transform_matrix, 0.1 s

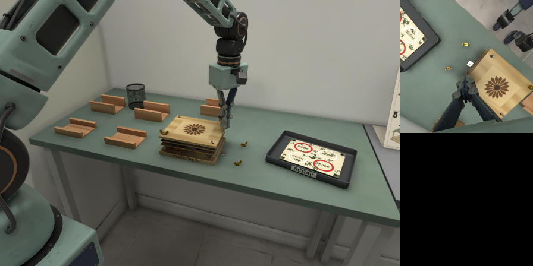R 607 -130 93, 0 0 -100, -86 51 0, 0. Base. Camera -83 -358 478, 79 36 -51, 42 -91 1
matrix: -0.511 -0.860 0.000 0.607 -0.860 0.511 -0.004 -0.130 0.004 -0.002 -1.000 0.093; gripper: 0.000
base: 0.000 0.000 0.000

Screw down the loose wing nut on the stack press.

matrix: -0.529 -0.849 0.000 0.609 -0.849 0.529 0.000 -0.104 0.000 0.000 -1.000 0.096
